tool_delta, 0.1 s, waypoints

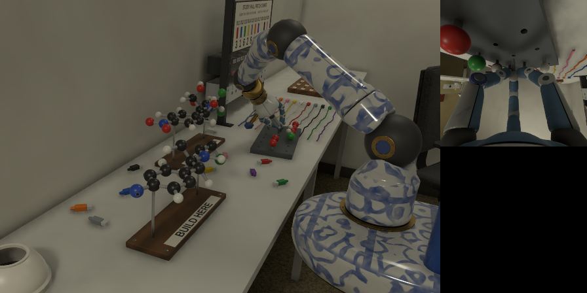R 237 462 1441, 56 69 45, -28 -35 89, 13, tips 0 -14 147, 12 7 147, -12 7 147. Base. Camera 1306, 3 36 93, 100 -7 0

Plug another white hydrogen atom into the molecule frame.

R494492425512517479487t500512494i485491491m515490490 B500500500
